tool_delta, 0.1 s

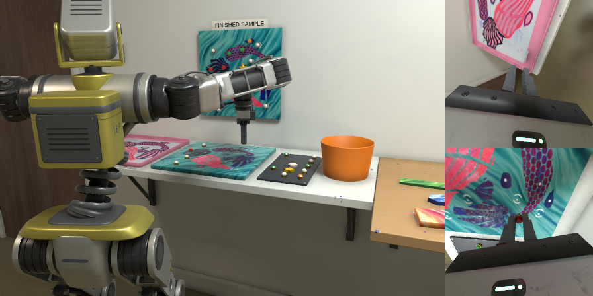R 73 346 1364, 1 100 0, 7 0 100, 16. L -570 284 1363, 24 82 52, -34 57 -75, 14. Base. Camera 416, -1 27 96, 100 2 0

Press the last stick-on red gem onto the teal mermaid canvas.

R556508498500500500484 L500500500 B500500500
